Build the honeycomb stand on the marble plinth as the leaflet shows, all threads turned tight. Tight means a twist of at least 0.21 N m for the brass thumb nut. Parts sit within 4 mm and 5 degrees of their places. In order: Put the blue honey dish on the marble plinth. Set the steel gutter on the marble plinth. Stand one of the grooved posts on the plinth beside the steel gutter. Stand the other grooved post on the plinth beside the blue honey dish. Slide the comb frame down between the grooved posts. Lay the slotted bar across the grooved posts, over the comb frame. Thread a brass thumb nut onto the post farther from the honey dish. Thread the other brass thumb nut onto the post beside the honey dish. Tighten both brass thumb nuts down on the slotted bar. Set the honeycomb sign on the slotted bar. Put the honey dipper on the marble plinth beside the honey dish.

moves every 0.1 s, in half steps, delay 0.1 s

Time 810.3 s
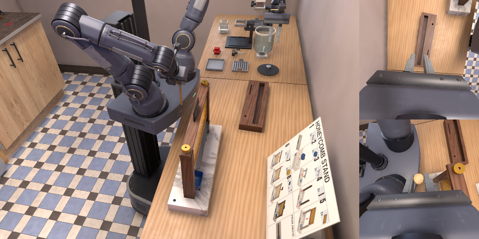C542 R491671493521580556594500465025e410589465 L603666562491592462402499522022e534589594

R448500394497524500500
R447500391499526502500
R448500394499526502500
R447500391498526503500
R446500390498526503500e511490513
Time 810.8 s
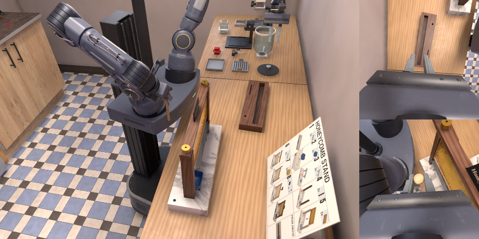C542 R478671467533580550584499446025e400593478 L603666562491592462402499522022e534588594

R446502393499526502500
R446502393499526502500
R447502391499528502500
R457508391499528502500e543478464
R468518396499526502500e554478448
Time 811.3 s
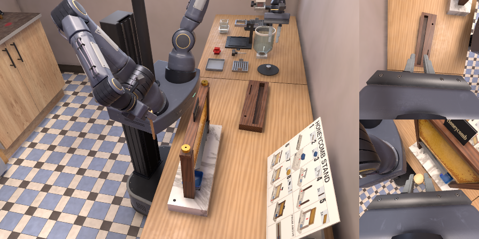C542 R464672437544580540567500426025e408588475 L603666562491592462402499522022e534588594

R489534401499526502500e579472431
R508546405499526502500
R519546425499522502500
R520540438498518503500e678486426
R518536447496516502500e654506433
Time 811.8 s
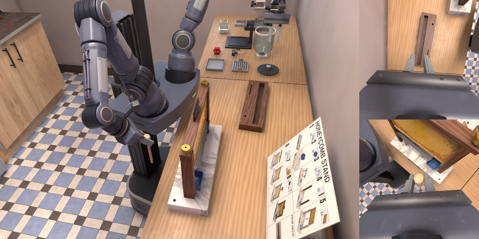C542 R466680418551580532553501415025e431582460 L603666562491592462402499522022e534588594

R521542443497518500500e620528428
R528554429498522499500e601544420
R534562424500522500500
R539562432500520500500
R539552449499518502500
